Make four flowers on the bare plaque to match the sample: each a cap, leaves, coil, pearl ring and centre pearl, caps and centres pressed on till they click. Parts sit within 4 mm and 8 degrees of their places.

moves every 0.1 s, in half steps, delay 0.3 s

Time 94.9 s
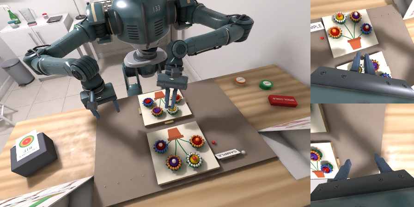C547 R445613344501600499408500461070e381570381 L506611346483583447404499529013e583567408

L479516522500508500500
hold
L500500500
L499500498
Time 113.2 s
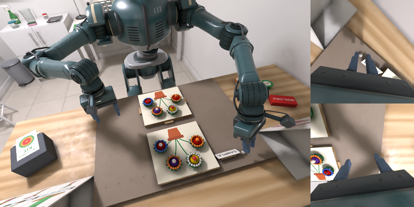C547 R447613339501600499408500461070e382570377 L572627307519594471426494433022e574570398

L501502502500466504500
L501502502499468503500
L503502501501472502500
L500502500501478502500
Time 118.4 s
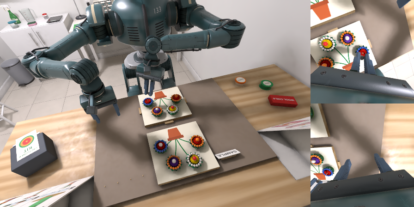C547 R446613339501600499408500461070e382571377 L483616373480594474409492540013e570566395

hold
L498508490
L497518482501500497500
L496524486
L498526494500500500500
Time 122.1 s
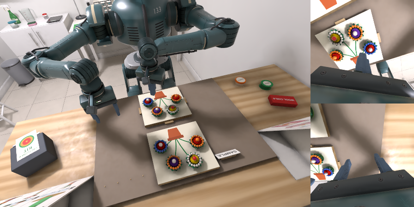C547 R446613339501600499408500461070e382571377 L492614373499600499406499534002e563563393

L607490496502480499540e577492555
L607494496501480497536e572490559
L607498496499482498500
L609502496500482500500
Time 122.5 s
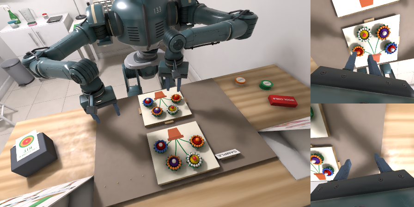C547 R447613339501600499408500461070e382571377 L515611371499600499402499520038e582561402

L607506496502480499500
L605510497502480499500
L588512498499484498500
L566512498499488498500
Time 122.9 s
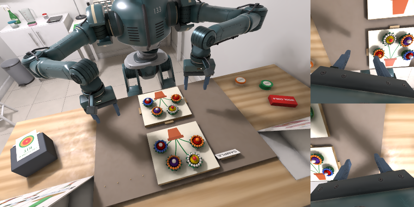C547 R447613339501600499408500461070e382571377 L539610370499600499400499506070e597561416

L537508500
L513504499500498500500
hold
hold
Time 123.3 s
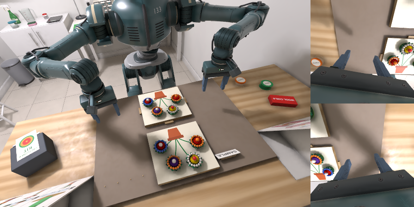C547 R447613339501600499408500461070e382571377 L556613370500600499400500494070e605562427

hold
hold
hold
hold
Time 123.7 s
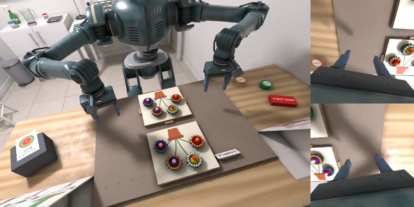C547 R447613339501600499408500461070e382571377 L557613370499600499400499494070e606563428

hold
hold
hold
hold
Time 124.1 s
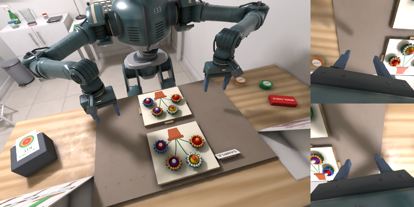C547 R447613339501600499408500461070e382571377 L557613370500600499400500494070e606563428

done
